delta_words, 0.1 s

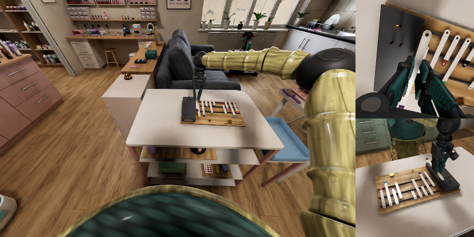R 131 467 684, 0 99 -12, 100 0 -7, 13. Camera 577, 0 70 71, 100 0 0

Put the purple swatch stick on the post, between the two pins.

R left 31 up 3 away 1 tipaway 0 close 6
